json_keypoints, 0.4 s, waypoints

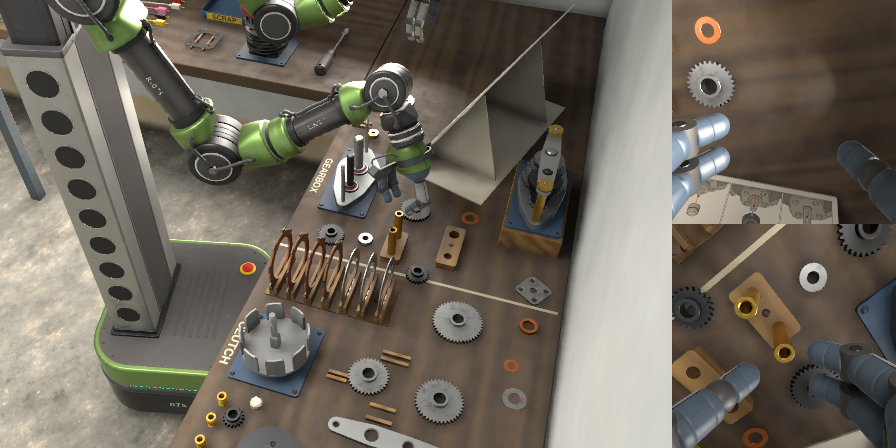R 580 -239 939, -6 6 -100, -69 71 8, 30, tips 0 -24 145, 12 23 147, -12 23 146. L 619 316 978, 0 0 -100, 42 91 0, 67, tips 0 43 145, 12 -42 147, -12 -42 147. Base. Camera 548 -1189 1863, -7 69 -72, 100 9 -1
{"right": {"points": [587.8, -246.1, 1058.3, 597.6, -257.1, 936.7, 563.0, -221.5, 940.9], "thumb": [0.0, -24.0, 144.9], "index": [11.5, 23.0, 146.6], "middle": [-11.5, 22.8, 146.3]}, "left": {"points": [618.5, 316.3, 1097.9, 637.1, 355.6, 977.8, 600.5, 276.5, 977.9], "thumb": [0.0, 42.6, 145.3], "index": [11.5, -41.7, 146.5], "middle": [-11.5, -41.7, 146.5]}, "base": [0.0, 0.0, 0.000]}

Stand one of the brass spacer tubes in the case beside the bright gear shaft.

{"right": {"points": [586.9, -245.8, 1012.0, 597.8, -256.7, 890.4, 563.1, -220.8, 894.4], "thumb": [0.0, -24.0, 144.8], "index": [11.5, 23.4, 146.0], "middle": [-11.5, 22.9, 146.2]}, "left": {"points": [618.6, 316.5, 1097.8, 637.2, 355.7, 977.7, 600.6, 276.4, 977.9], "thumb": [0.0, 43.2, 145.3], "index": [11.5, -41.6, 146.5], "middle": [-11.5, -41.6, 146.5]}, "base": [0.1, 0.0, 0.000]}
